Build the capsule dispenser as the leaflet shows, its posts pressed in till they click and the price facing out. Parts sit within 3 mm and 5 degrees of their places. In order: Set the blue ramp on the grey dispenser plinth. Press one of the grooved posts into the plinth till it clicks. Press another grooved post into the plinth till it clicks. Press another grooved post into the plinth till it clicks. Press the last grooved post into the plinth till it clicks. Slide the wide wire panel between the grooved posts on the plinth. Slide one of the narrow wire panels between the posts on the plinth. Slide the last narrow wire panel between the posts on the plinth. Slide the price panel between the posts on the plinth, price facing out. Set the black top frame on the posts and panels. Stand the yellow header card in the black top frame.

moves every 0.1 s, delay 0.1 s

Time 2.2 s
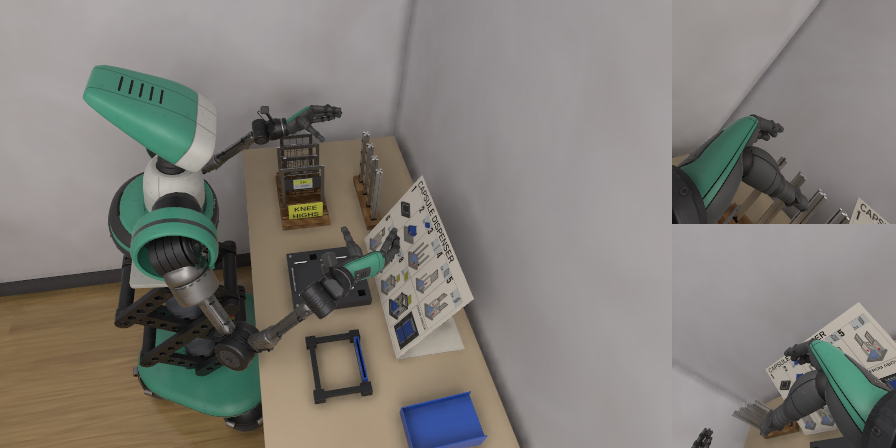C549 R522720434505508600600500495096t515488623i521606624m504606625r487607622l472604602e443784392 L497735558590506457458529414096t515512623i521394624m504394625r487393622l472396602e375792557

hold
R499496500e499497497 L499496500e502500494
R499489500e496488493 L499489500e505498485
R498480499500500499500e493478490 L499480499500500499500e508491479
R498474499e493472489 L499473499e509486478
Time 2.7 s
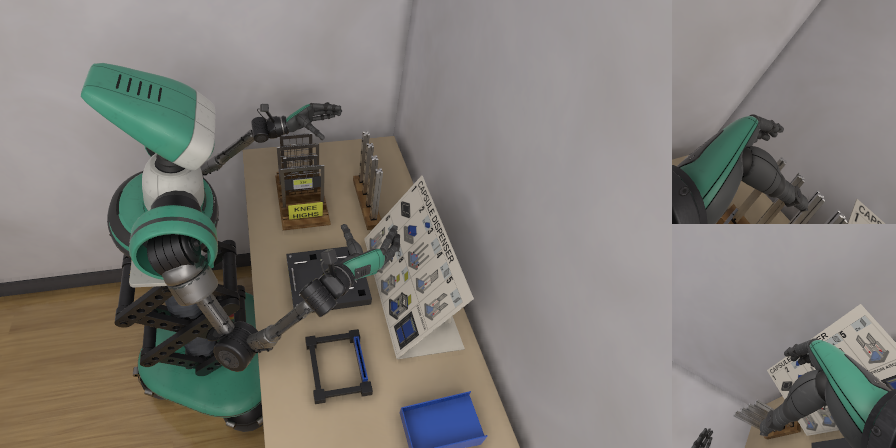C549 R522715434505508600600499495096t515488623i521606624m504606625r487607622l472604602e442780390 L497731558590505458458529414096t515512623i521394624m504394625r487393622l472396602e378790552

R499471500e495469489 L499470499e512483480
R500473501e496470492 L499473500e510482483
R500478500e495474495 L500479500e505481486
R501481500e494476496 L501481500e503481488
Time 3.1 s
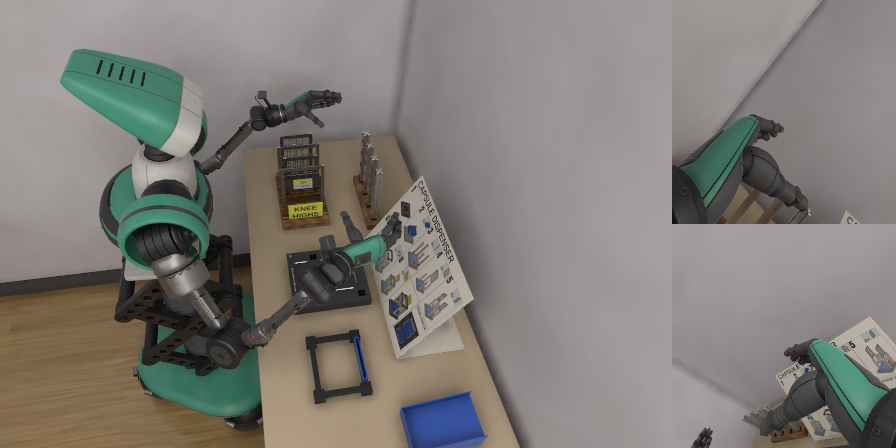C549 R521704434505508600600499495096t515488623i521606624m504606625r487607622l472604602e440768386 L496720558590505458458530414096t515512623i521394624m504394625r487393622l472396602e381783545

R501480500e494475495 L501480500e504480488
R501480500e494475495 L501480500e504479487
R501484500e492477496 L501483500e502479486
R501491500500500501500e491481497 L501490500501501501500e500482485
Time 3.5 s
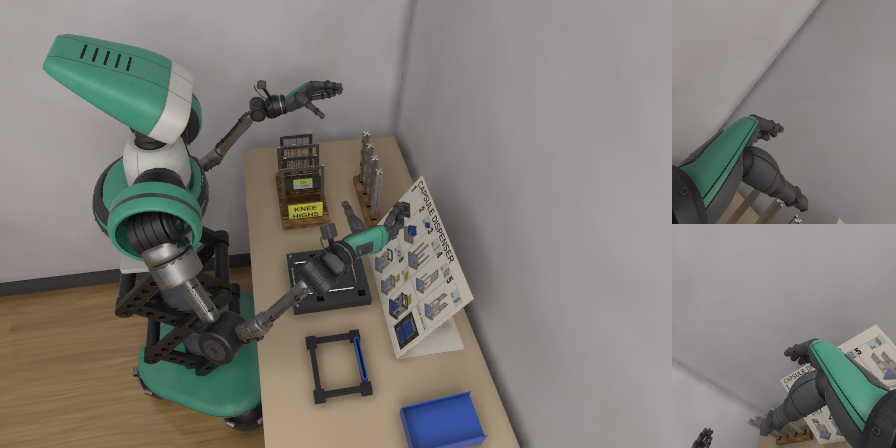C549 R522696434505508600600499495096t515488623i521606624m504606625r487607622l472604602e438757384 L497712558591505458458529414096t515512623i521394624m504394625r487393622l472396602e383775540

Re494490497
L500501500500500500500
hold
hold
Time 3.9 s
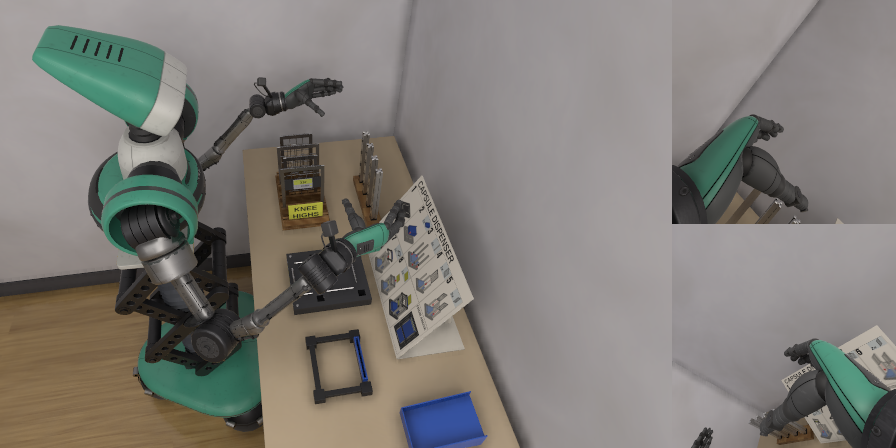C549 R522696434505508600600500495096t515488623i521606624m504606625r487607622l472604602e436755384 L497712558590505457458530414096t515512623i521394624m504394625r487393622l472396602e382772537

hold
B500498501
B499492507
B498481517
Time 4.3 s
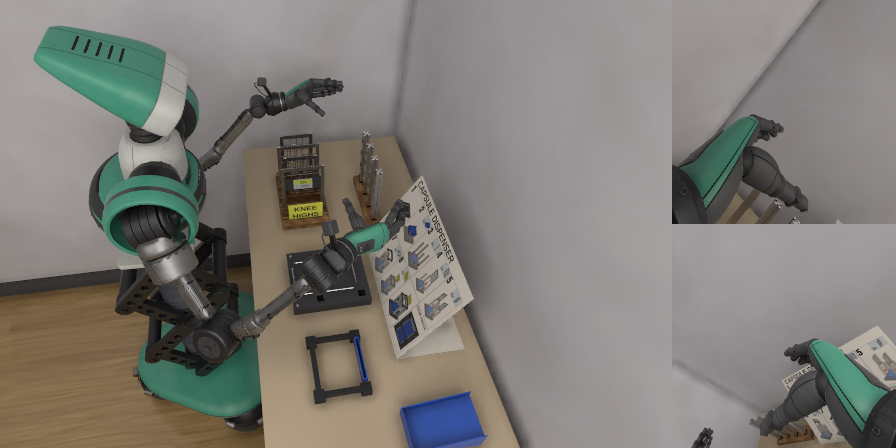C549 R522696434505508600600500495096t515488623i521606624m504606625r487607622l472604602e437755383 L496712559591505458458529414096t515512623i521394624m504394625r487393622l472396602e382773535

B498470527
B497460535
B497454541
B497451544
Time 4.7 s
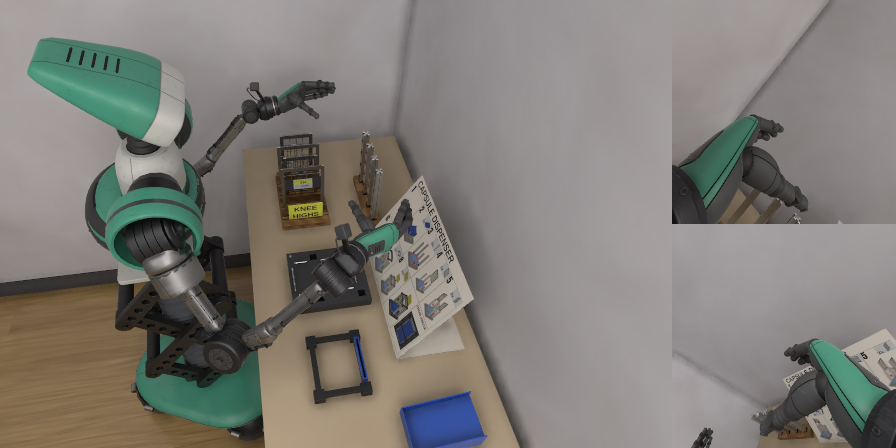C549 R527696431495508600600500505096t515488623i521606624m504606625r487607622l472604602e447755373 L490712553594505467467530411096t515512623i521394624m504394625r487393622l472396602e378773520

B497451544
B497454541
B497460536
B498468529
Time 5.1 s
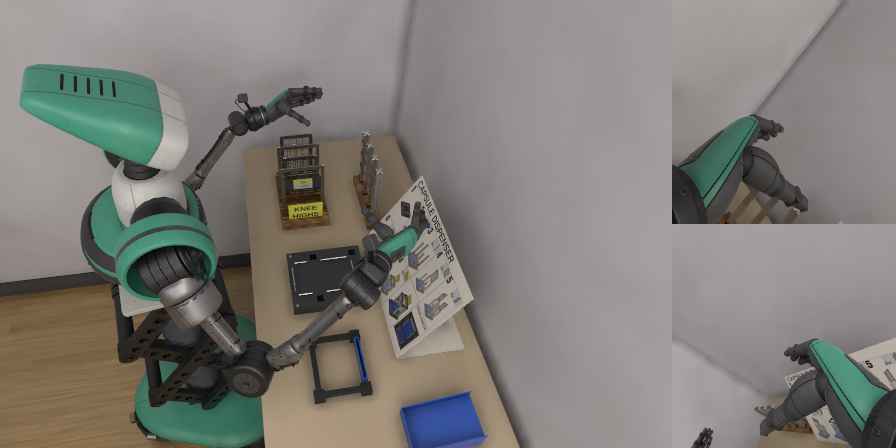C549 R534696429484508598599500516096t515488623i521606624m504606625r487607622l472604602e461755362 L482711545597505478477530407096t515512623i521394624m504394625r487393622l472396602e375773500

B498478520
R499499504 B499489510
hold
hold
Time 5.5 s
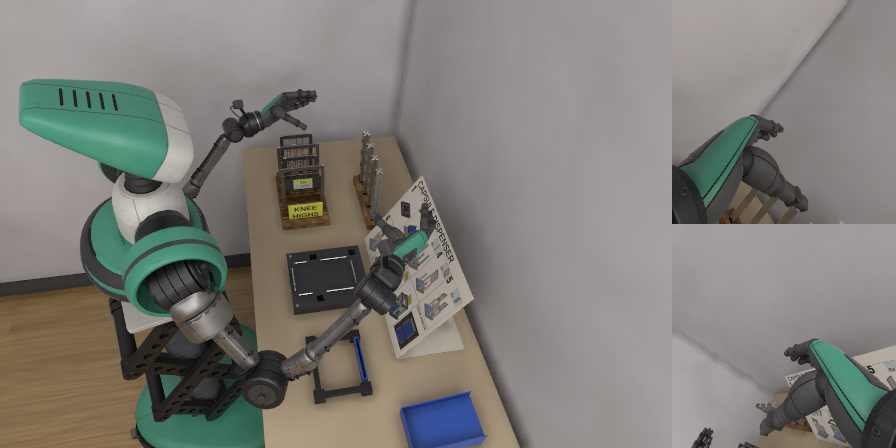C549 R536696429480508598598500520096t515488623i521606624m504606625r487607622l472604602e465755359 L480711543598505482481530406096t515512623i521394624m504394625r487393622l472396602e375773493

hold
hold
hold
hold
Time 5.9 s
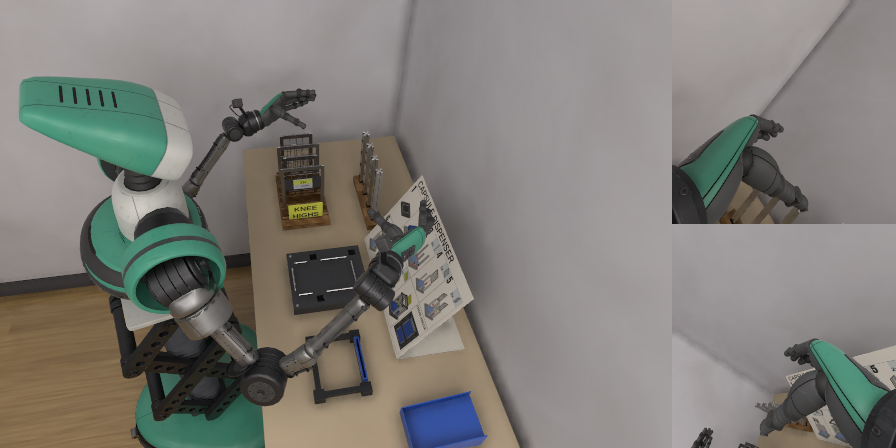C549 R536696429480508598598500520096t515488623i521606624m504606625r487607622l472604602e465755359 L480711543598505482481530406096t515512623i521394624m504394625r487393622l472396602e375773494

hold
hold
hold
hold
